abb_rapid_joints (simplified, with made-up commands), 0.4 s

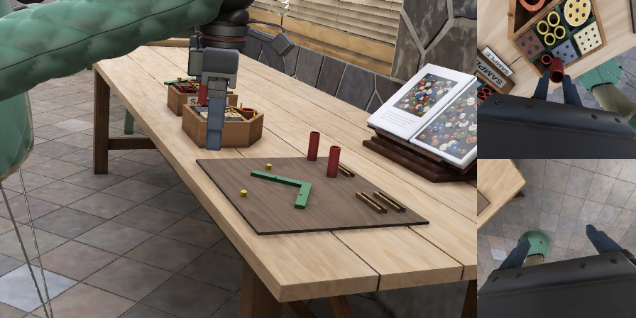R joints 102 77 -80 108 -80 110 -147, 639 -539 1077, 0 0 -100, 0 -100 0, 110. L joints 119 85 -107 125 99 -97 15, 559 484 969, 0 -1 -100, -43 -90 0, 26. Torso joints 526. Camera 662 -1408 1310, 2 95 -30, 100 1 9
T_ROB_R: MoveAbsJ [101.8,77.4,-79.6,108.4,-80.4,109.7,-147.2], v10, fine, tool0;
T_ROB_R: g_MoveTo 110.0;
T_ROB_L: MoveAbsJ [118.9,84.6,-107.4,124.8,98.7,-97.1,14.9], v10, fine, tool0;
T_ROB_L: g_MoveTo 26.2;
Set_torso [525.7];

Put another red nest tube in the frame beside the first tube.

T_ROB_R: MoveAbsJ [101.8,77.4,-79.7,108.3,-80.4,109.7,-147.2], v10, fine, tool0;
T_ROB_L: MoveAbsJ [118.0,88.7,-106.0,123.0,96.9,-99.2,9.3], v150, fine, tool0;
T_ROB_L: g_MoveTo 20.4;
